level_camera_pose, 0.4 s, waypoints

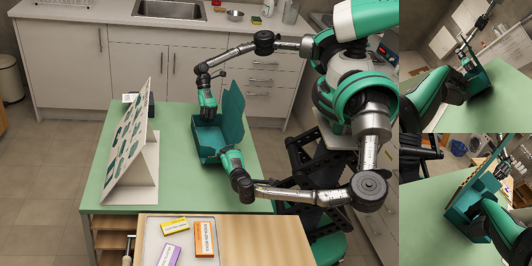R 119 833 1224, 1 100 0, 37 0 -93, 4, tips 15 37 124, 20 57 125, 4 55 125, -13 52 122, -28 54 110. L 183 798 899, -13 74 66, 13 68 -72, 7, tips 15 -36 124, 21 -59 126, 4 -57 126, -13 -58 121, -27 -60 109. Base. Camera 1683, 5 60 80, 100 -9 0
R530708556501600500537500407004t500500500i500500500m500500500r500500500l500500500 L546699475487574566513568428007t500500500i500500500m500500500r500500500l500500500 B500500500

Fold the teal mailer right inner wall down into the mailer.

R530708556501600500537499407000t499529487i500483493m500492496r501496498 L546698476486570570512571431008i500502499m500498501
